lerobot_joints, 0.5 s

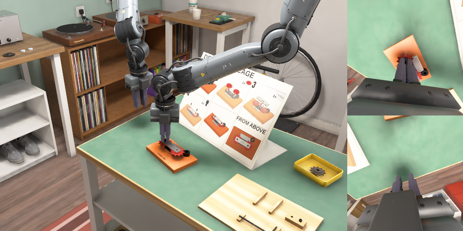R joints 59 38 -118 88 -41 -23 41, 344 -243 945, 0 0 -100, 100 10 0, 20. L joints 10 -5 -45 59 -10 -69 111, 347 -42 903, 0 0 -100, -83 55 0, 6. Torso joints 750. Base. Camera 830 819 1539, -45 -75 -49, -86 51 0
{"right_j1.pos": 59.1, "right_j2.pos": 38.4, "right_j3.pos": -118.0, "right_j4.pos": 88.5, "right_j5.pos": -41.0, "right_j6.pos": -22.7, "right_j7.pos": 40.6, "right_grip.pos": 22, "left_j1.pos": 10.0, "left_j2.pos": -5.2, "left_j3.pos": -45.0, "left_j4.pos": 59.1, "left_j5.pos": -10.2, "left_j6.pos": -69.5, "left_j7.pos": 111.1, "left_grip.pos": 7, "t1.pos": 749.9, "forward.pos": 0.0, "left.pos": 0.0, "turn_left.pos": 0.0}

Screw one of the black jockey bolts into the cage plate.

{"right_j1.pos": 59.1, "right_j2.pos": 38.5, "right_j3.pos": -118.0, "right_j4.pos": 88.5, "right_j5.pos": -41.0, "right_j6.pos": -22.7, "right_j7.pos": 40.6, "right_grip.pos": 22, "left_j1.pos": 20.7, "left_j2.pos": -1.6, "left_j3.pos": -57.5, "left_j4.pos": 54.3, "left_j5.pos": -37.3, "left_j6.pos": -61.7, "left_j7.pos": 78.2, "left_grip.pos": 0, "t1.pos": 749.6, "forward.pos": -0.2, "left.pos": 0.1, "turn_left.pos": 0.0}
